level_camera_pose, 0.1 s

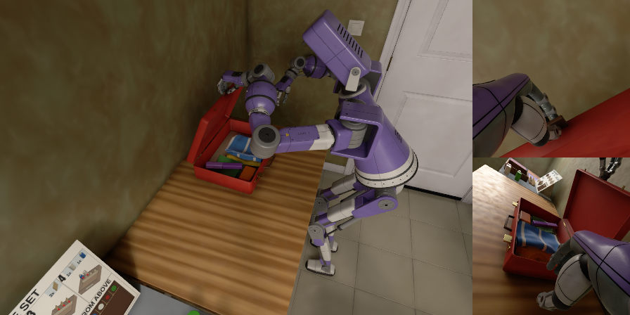R 214 827 1342, -13 98 -12, -73 -17 -67, 40, tips 15 19 125, 21 74 125, 4 74 125, -13 75 122. L -65 617 1119, -38 87 31, 81 48 -35, 3, tips 15 -34 124, 21 -52 124, 4 -52 125, -12 -52 122. Base. Camera 1009, -2 67 74, 100 3 0
R553707586487598488427483433040t500500500i500500500m500500500r500500500 L484654530462587531581548465003t500500500i500500500m500500500r500500500 B500500500

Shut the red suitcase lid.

R553707586488598488427483434040 L487655529461586531580549466000t501491497i499503498m500503499r499501500
